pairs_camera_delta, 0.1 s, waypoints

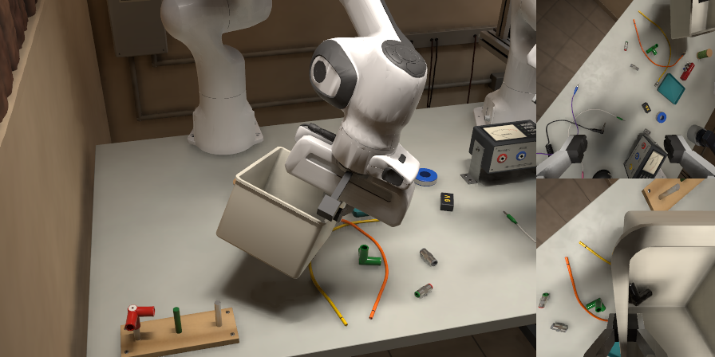R 106 53 995, -27 77 57, -87 -46 20, 3. L 476 -104 991, -42 79 45, -71 -59 37, 80. Camera 759, -1 -84 -55

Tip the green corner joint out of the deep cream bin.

R: position x=-3 y=+9 z=+1 rotation rx=+7.6 ry=+4.5 rz=-5.1 grip=-3 | L: position x=+0 y=+0 z=+0
